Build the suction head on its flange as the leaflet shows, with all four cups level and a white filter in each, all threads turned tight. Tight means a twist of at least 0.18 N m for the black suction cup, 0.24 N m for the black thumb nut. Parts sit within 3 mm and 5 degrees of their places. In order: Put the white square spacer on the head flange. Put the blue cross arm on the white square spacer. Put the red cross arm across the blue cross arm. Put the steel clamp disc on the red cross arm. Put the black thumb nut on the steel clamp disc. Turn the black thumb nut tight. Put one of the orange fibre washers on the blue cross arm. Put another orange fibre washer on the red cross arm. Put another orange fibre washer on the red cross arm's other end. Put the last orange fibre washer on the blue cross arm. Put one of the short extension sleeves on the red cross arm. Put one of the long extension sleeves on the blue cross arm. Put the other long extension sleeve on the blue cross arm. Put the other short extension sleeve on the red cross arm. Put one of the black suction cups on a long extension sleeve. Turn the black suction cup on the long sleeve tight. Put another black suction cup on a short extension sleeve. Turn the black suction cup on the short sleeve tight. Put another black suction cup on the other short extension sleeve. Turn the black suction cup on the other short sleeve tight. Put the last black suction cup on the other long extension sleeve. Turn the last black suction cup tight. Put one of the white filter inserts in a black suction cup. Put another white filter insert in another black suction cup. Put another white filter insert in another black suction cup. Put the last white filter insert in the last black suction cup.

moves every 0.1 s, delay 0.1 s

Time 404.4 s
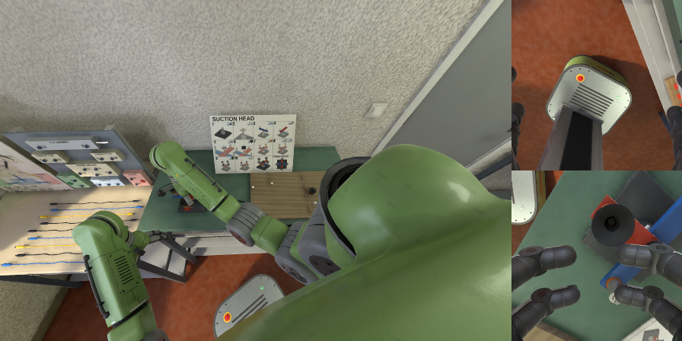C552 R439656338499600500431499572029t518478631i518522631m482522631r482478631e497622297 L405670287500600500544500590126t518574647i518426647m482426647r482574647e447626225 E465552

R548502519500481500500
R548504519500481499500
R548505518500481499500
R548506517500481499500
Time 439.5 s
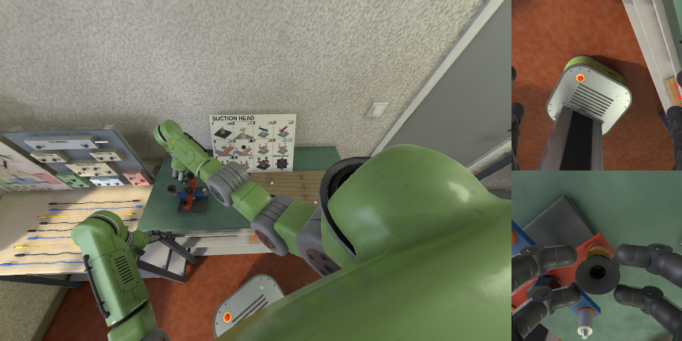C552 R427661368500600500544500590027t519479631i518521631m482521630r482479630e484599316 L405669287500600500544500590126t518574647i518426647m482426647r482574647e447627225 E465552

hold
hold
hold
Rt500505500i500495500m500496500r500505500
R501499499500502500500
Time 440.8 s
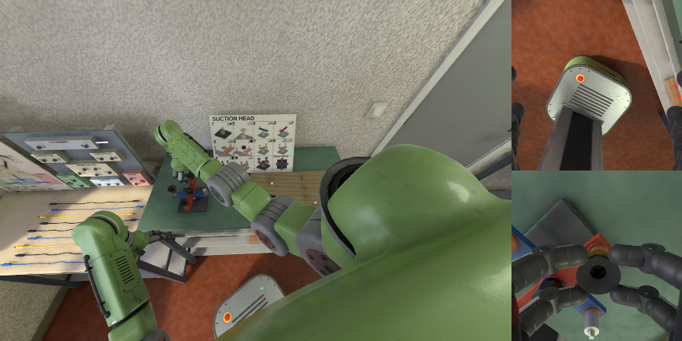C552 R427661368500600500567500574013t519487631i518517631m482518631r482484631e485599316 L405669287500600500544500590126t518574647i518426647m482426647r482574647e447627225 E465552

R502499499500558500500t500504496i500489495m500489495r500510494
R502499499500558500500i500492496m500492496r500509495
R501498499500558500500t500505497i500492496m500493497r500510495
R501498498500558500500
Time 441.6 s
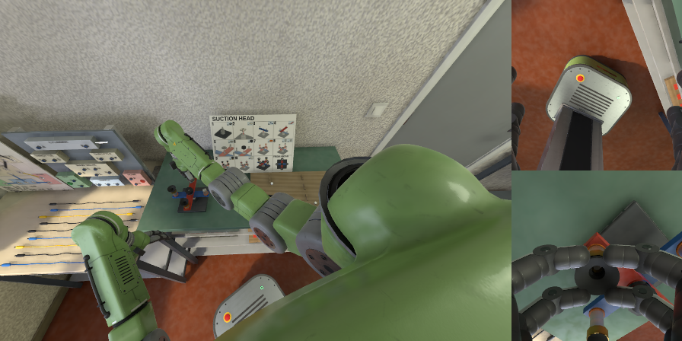C552 R427661368500600500568500427009t519488629i518513630m482514629r482487630e484605316 L406669286500600500544500590126t518574647i518426647m482426647r482574647e447627224 E465552

R501498498500558500500
R501499499500558501500
R501498499500558500500
R501498499500557500500
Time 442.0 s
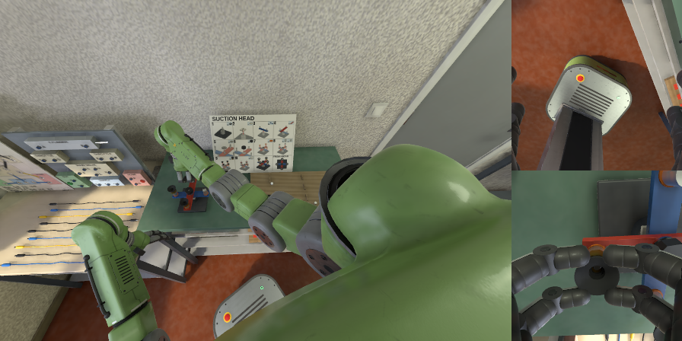C552 R427661368500600500492500400009t519488629i518513630m482514629r482487630e484607316 L405669287500600500544500590126t518574647i518426647m482426647r482574647e447627224 E465552

R500498499500557500500
R500498499500557500500
R500498499500552500500
R500498499500546500500
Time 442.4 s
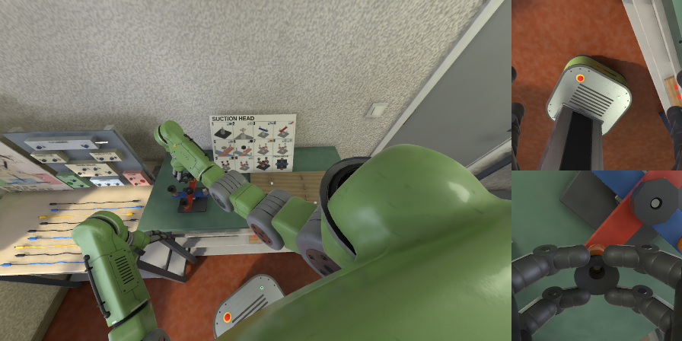C552 R427661368500600500422500437009t519488629i518512630m482513630r482487630e484609316 L405669287500600500544500590126t518574647i518426647m482426647r482574647e447627225 E465552

R500498499500542500500
R499498499500542500500
R499498499500542501500
R499498499500542501500
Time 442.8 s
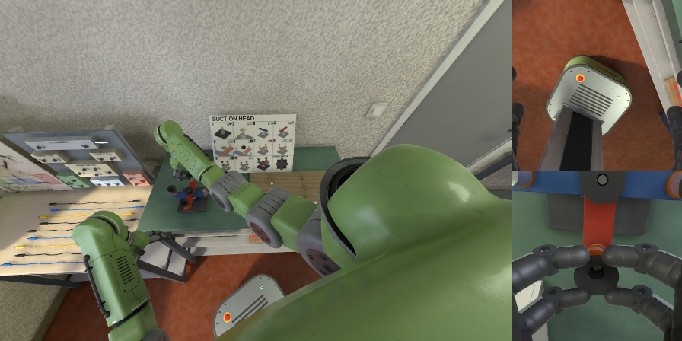C552 R426661368500600500400500494008t519488629i518512630m482513629r482486630e483609317 L405669287500600500544500590126t518574647i518426647m482426647r482574647e447627225 E465552

R499498499500542500500
R499498499500542500500
R500498499500542500500t500505498i500493497r500511494
R500498499500542500500
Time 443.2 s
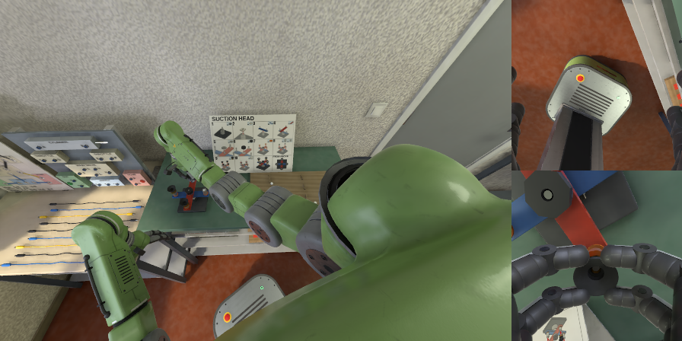C552 R426661368499600500414500551007t519487629i518511629m482513629r482486630e483610317 L405669287500600500544500590126t518574647i518426647m482426647r482574647e447627225 E465552

R500497499500542500500
R500497499500540500500i500494497m500491496r500510495
R500496499501527500500
R499495498501512500500t499505498i500494497m500492497r500508496
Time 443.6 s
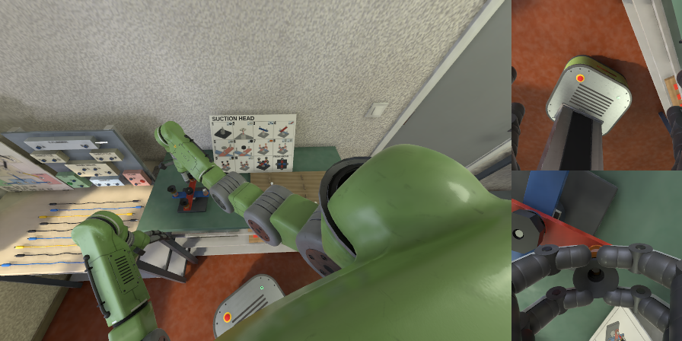C552 R427662367500600499454500589003t519489629i518508629m482512629r482490630e484611316 L405669286500600500544500590126t518574647i518426647m482426647r482574647e447627224 E465552

R499495498500505500500
R499495498500503500500
R499495499500503500500t500506497i500493496m500491495r500508495
R499495499501503500500
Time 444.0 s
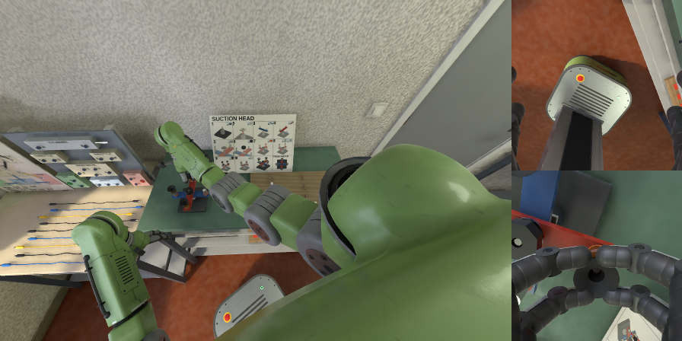C552 R426662367500600500460500592002t518489630i518507629m482512630r482491630e483611316 L405669286500600500544500590126t518574647i518426647m482426647r482574647e447627224 E465552

hold
hold
R501499498500500500500
hold
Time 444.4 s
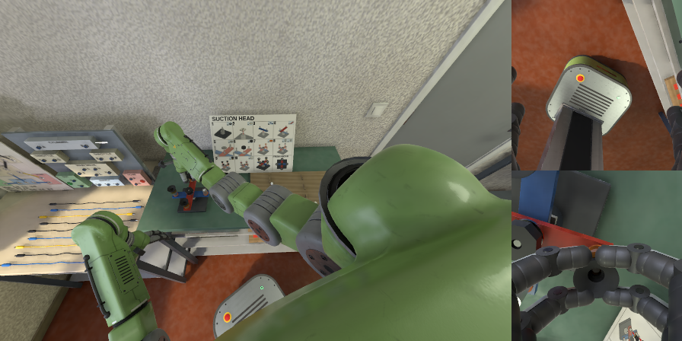C552 R426662367500600500461500592002t518489630i518507629m482511630r482491630e483611316 L405669286500600500544500590126t518574647i518426647m482426647r482574647e447627224 E465552

hold
hold
R501499499500500500500
hold
hold
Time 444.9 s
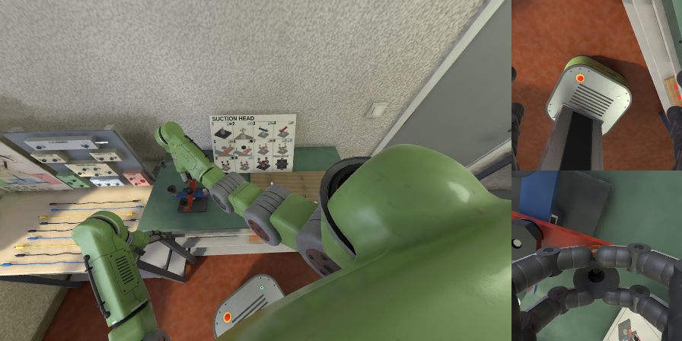C552 R427662368500600500460500592001t518490630i518507629m482511629r482491630e484611316 L405669287500600500544500590126t518574647i518426647m482426647r482574647e447627225 E465552

hold
Ri500494497m500492496r500508496
Rt500502499i500497499m500496499r500504499
Rt500499500i500499500m500499500r500501500
Ri500501500m500501500r500499500
Rt500499499i500502499m500501499r500498499
Rt500498499i500503499m500502499r500498499
Rt500497500i500504500m500503500r500496500
Rt500490502i500513501m500510500r500488500
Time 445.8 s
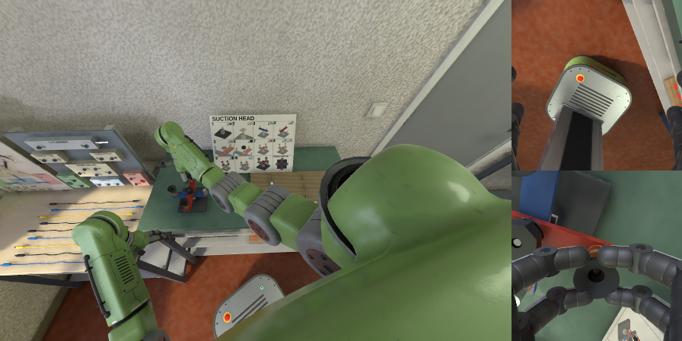C552 R427662368500600500460500592005t518487629i518509629m482513629r482490629e484611317 L405669287500600500544500590126t518574647i518426647m482426647r482574647e447627225 E465552

Rt500491501i500515502m500510501r500487501
Rt500495500i500514501m500505500r500488500
Ri500504501m500500501r500497501
Ri500499500r500501500
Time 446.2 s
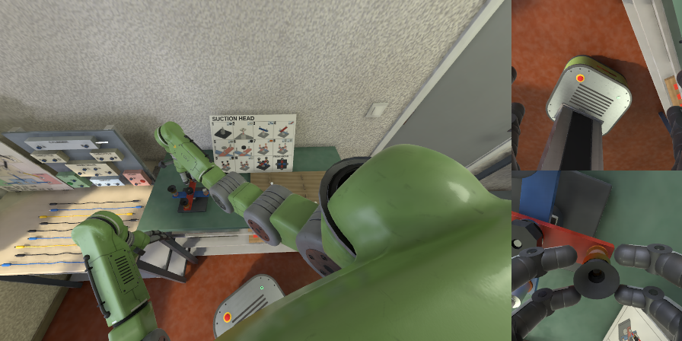C552 R427662368500600500460500592028t518478630i518523630m482522630r482477630e484611317 L405669287500600500544500590126t518574647i518426647m482426647r482574647e447627225 E465552

Ri500497500r500503500
Rr500502500
hold
hold
R503490500
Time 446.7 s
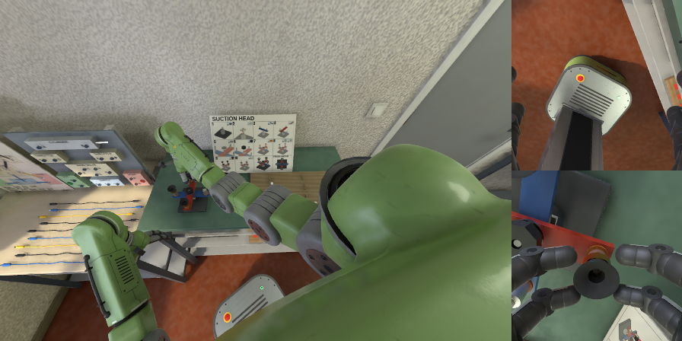C552 R427662368500600500461500592027t518479630i518522630m482521631r482479630e484611317 L405669287500600500544500590126t518574647i518426647m482426647r482574647e447627225 E465552

R507481501500499500500t500499500i500501500m500502500r500499500
R520480506500494501500
R534486511500489500500
R546493516500485500500
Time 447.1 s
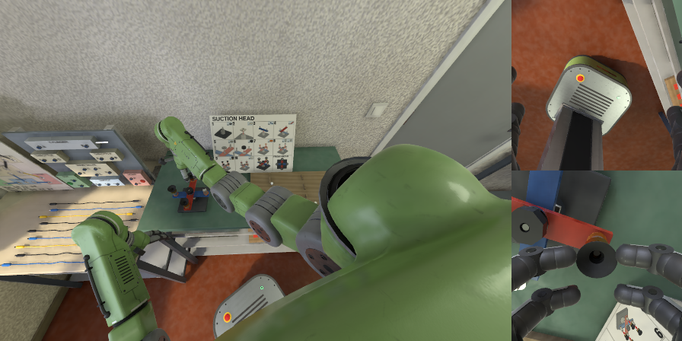C552 R430657369499600500458500591028t518478630i518522630m482522631r482478630e486611317 L406669287500600500544500590126t518574647i518426647m482426647r482574647e448627225 E465552

R551497518500483500500
R553501518500482499500
R553503518500482499500
R553505517499482499500
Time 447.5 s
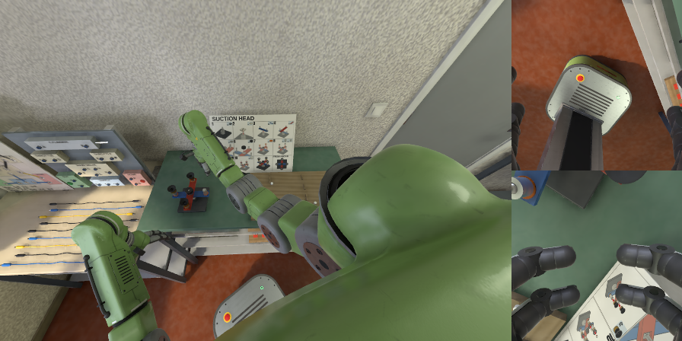C552 R449655376499600501438499578029t518478630i518522630m482523631r482478630e496616319 L405669287500600500544500590126t518574647i518426647m482426647r482574647e447627225 E465552

R553506515499482499500
R554506511500482499500
R555506507500482499500
R555505502500482499500
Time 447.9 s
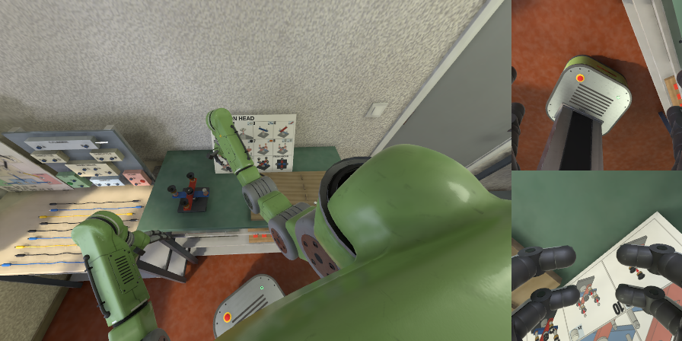C552 R471657383499600500420499560029t518478630i518522630m482523631r482478630e508620319 L405669287500600500544500590126t518574647i518426647m482426647r482574647e447627225 E465552

R554505498500482499500
R554505494500482499500
R554505491500482499500
R553505487500482499500
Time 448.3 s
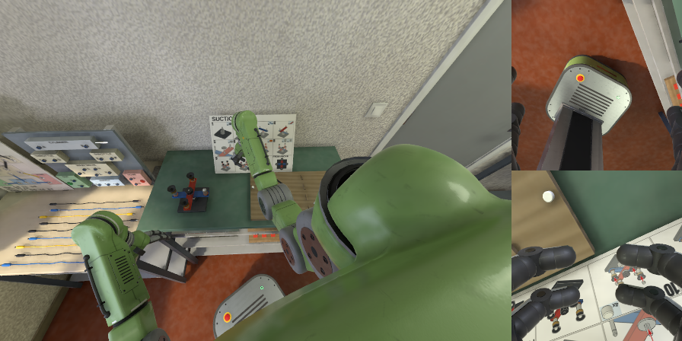C552 R493660383499600500407499537029t518478630i518522630m482523631r482478630e519623314 L405669287500600500544500590126t518574647i518426647m482426647r482574647e447627225 E465552

R553505484500482499500
R552505482500482499500
R551505480500482499500
R550504478499482499500
